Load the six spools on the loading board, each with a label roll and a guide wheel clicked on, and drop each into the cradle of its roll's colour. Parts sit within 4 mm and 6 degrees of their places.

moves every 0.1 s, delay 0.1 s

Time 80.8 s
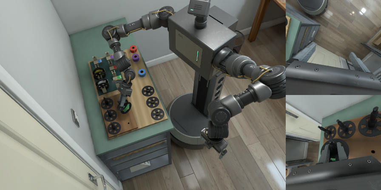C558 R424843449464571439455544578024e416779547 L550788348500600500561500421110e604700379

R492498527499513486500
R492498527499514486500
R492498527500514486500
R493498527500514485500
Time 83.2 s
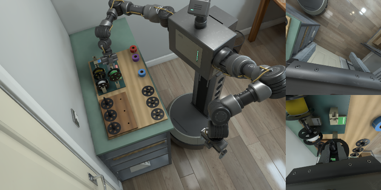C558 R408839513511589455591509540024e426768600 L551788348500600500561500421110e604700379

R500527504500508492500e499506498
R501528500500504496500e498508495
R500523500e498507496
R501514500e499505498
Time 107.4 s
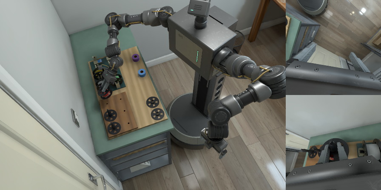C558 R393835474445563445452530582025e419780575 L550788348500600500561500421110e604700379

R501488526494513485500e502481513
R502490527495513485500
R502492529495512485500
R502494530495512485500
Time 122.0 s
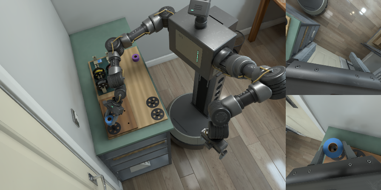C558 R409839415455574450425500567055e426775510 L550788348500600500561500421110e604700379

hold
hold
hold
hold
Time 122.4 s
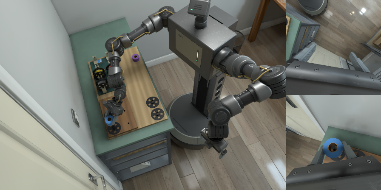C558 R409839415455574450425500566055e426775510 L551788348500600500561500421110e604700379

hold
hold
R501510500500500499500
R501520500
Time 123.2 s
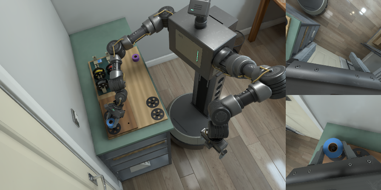C558 R409852415456575450425501567055e428784510 L550788348500600500561500421110e604700379

R500525501
R500521501
R501514500
R500507500500500500516
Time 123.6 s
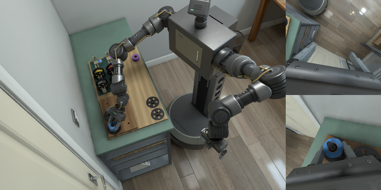C558 R409862415456574450425501566055e429789510 L550788348500600500561500421110e604700379

hold
hold
hold
hold
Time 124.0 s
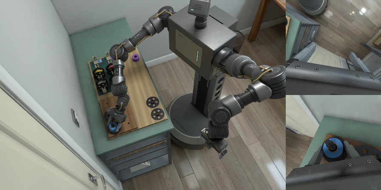C558 R409863415456574450425501566071e430789510 L551788348500600500561500421110e604700379

hold
R503490504
R507479507
R513469511499499501500
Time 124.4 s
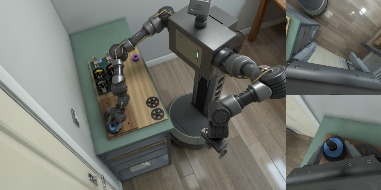C558 R410861416456574450425501566071e429789510 L550788348500600500561500421110e604700379

R522468514498498502500
R535480515496498503500e492494513
R548495515496497503492
R555505515496497503500
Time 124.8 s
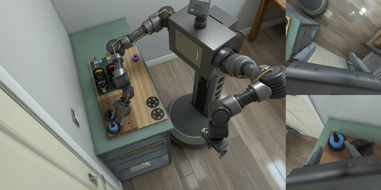C558 R424851422455570445423501564071e425785516 L551788349500600500561500421110e604700379

R556506515495497504484
R556506514495496504500
R555506514495496504491
R555506515495497504500
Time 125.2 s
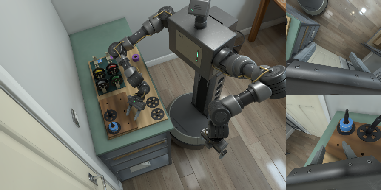C558 R444853428455565439420501560048e427791516 L551788348500600500561500421110e604700379

R555506515495497504495
R555505515495497504500
R555505515495497504500
R554506515495497504500
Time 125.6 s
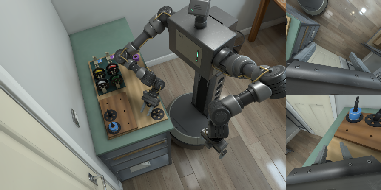C558 R469856435454556431417501556041e437808513 L551788348500600500561500421110e604700379

R549507513496496504500
R532513508497497503500
R515517504498498502500
R503513501
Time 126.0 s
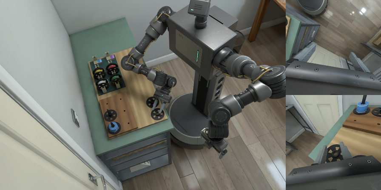C558 R483860439455551427415500553041e444811505 L551788348500600500561500421110e604700379

R500506500499500500500
hold
R500501501
hold
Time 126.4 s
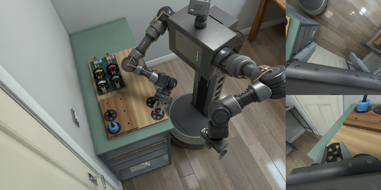C558 R483862439454550426415501553041e445809503 L550788348500600500561500421110e604700379

hold
hold
R500507500
R499514500501499500500
R500516500
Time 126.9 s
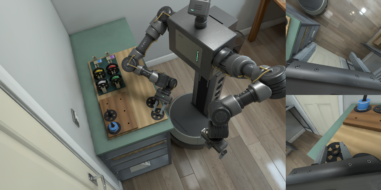C558 R483864439455550426415501553041e446808500 L550788348500600500561500421110e604700379

R499514500
R500509500
hold
hold
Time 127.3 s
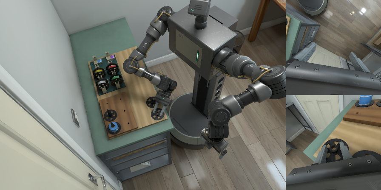C558 R483869439455551426415500552041e447806497 L551788348500600500561500421110e604700379

R500500501500500500473
hold
hold
hold
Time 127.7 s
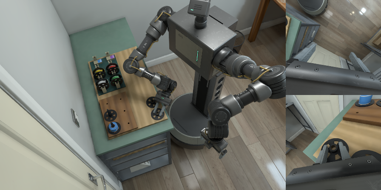C558 R483869439455551426415500552026e447806497 L551788348500600500561500421110e604700379

hold
hold
R500489500500501500500
R497478499
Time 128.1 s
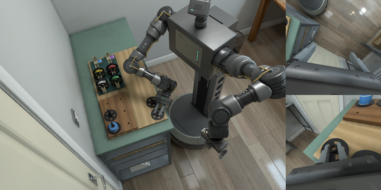C558 R483867439455551427415500552026e447807498 L551788348500600500561500421110e604700379

R481474495500502500500
R465474490499502501500
R453476486499503500500
R449478483500503500500
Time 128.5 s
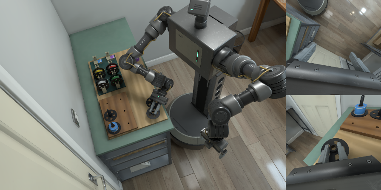C558 R471857435452550428416500555026e438801504 L550788349500600500561500421110e604700379

R448481482501504500500
R448481483501504500500
R447481484500504500500
R446480484500503500500
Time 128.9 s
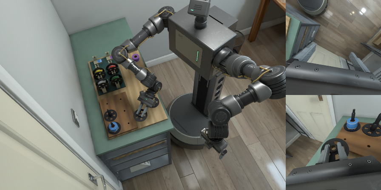C558 R452850429449550430419500559026e433782500 L550788348500600500561500421110e604700379

R447481484501503499500e493451504
R447481484500503499500e486476520
R448481484500503500500e484491524
R447480484500503500500e486496523
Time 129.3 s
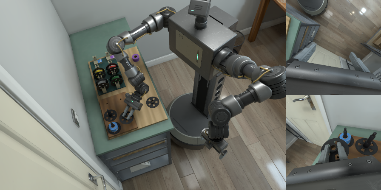C558 R428842421446551433422500563026e428761503 L551788348500600500561500421110e604701379

R449481484500503500500e489498517
R454486486500503500500e494498509
R470497490e498502502
R485509495e501506498
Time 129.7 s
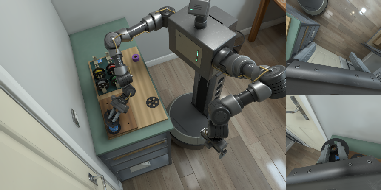C558 R411836415443551435425500566026e426760508 L550788348500600500561500421110e604700379

R496513500500501500500
hold
R501502501
hold
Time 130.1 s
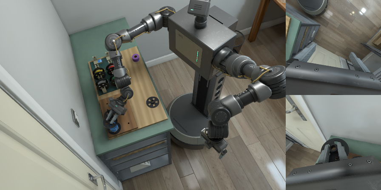C558 R409839415443551436425500566026e426762507 L550788348500600500561500421110e604700379

hold
R501507501
R501513502e499514503
R501517502499500500500e498521506
R500517501e499519504
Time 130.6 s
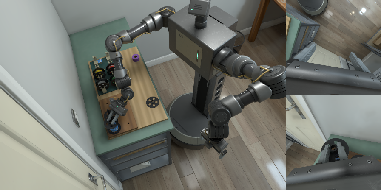C558 R409844415443551436425500566026e426766508 L551788348500600500561500421110e604700379

R500519500
R500520500
R501522500e503518499
R501524501e502523503
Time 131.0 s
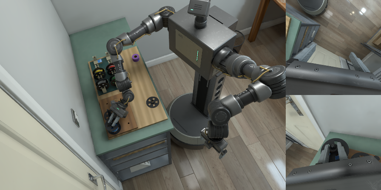C558 R409850415443551435425501566026e427771508 L550788348500600500561500421110e604700379

R500522501501500499500e503520501
R499519501502500498500e503513499
R500523501504499497500e504512497
R500528501505499496500
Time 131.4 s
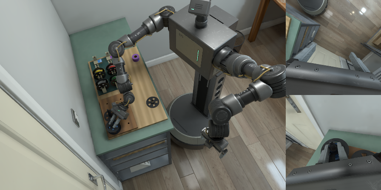C558 R409855415442550435426501567026e428778508 L552787349500600500561500421110e604700379

R500528501
R500526501
R500518501504499497500
R500509501502499498500
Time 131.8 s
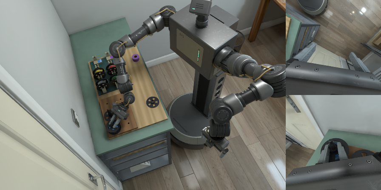C558 R409856415442550435426500567026e428779507 L552788349500600500561500421110e604700379

R500502501502499499500
R500496501501499499500
R500494501
hold
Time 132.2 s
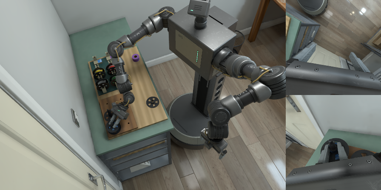C558 R409855415443551435425500566026e427777509 L550788348500600500561500421110e604700379

R501496500
hold
hold
hold
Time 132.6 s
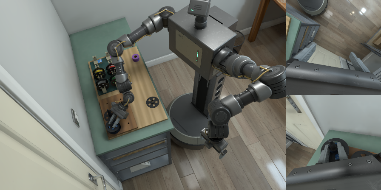C558 R409854415443551435425500566026e427777509 L550788348500600500561500421110e604700379

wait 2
R500490501500501499500
R500479502499503497500
R497467508498506493500
R494460515497510489500
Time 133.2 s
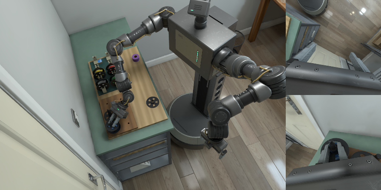C558 R409849415443552436427503568026e425774512 L550788348500600500561500421110e604700379

R491457523496512486500e487483526
R490460528496513485500e489482525
R488465531496513486500e490483525
R488470534496513486500e491486527
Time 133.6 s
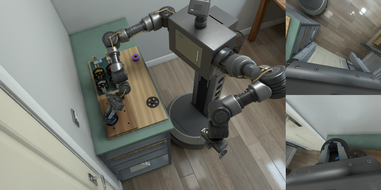C558 R406832425444560443441520578026e420767522 L550788348500600500561500421110e604700379

R487476537496513485500e491485529
R486481540496513485500
R486488544496513485500
R485492546496513485500
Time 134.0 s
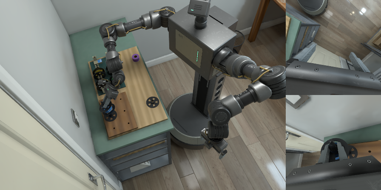C558 R401823440447568449461534585026e416762536 L551788348500600500561500421110e604700379

R484497549496514485500
R484500551496513485500
R484502552496513485500
R485502551496513485500e503498547
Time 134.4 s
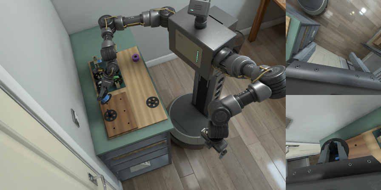C558 R394822460453576454486545588026e414761554 L550788348500600500561500421110e604700379

R485502551496513485500e503498547
R485501551496513486500e505499547
R485502550496512486500e508501545
R485501550495512486500e510499545
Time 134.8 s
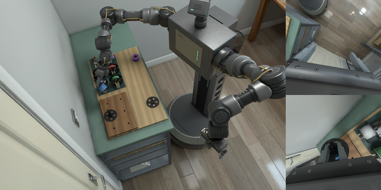C558 R388823481461582457512550586026e416761573 L550788348500600500561500421110e604700379

R485502551495513485500
R485501551496513485500
R486502551496513485500
R486502550496512486500
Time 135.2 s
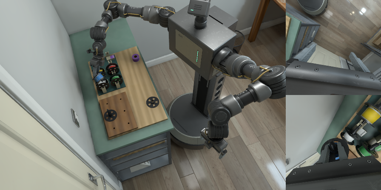C558 R381823501472586458538550578026e421761590 L550788348500600500561500421110e604700379

R486502550496512486500
R486502550496513486500
R486503550496513485500
R486505549496513485500
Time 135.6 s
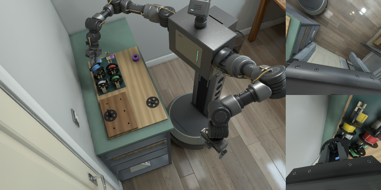C558 R375825522482588457560544566026e427762600 L550788348500600500561500421110e604700379

R487509548496513485500
R488512547496512486500
R488516546497512486500
R488520545497513486500
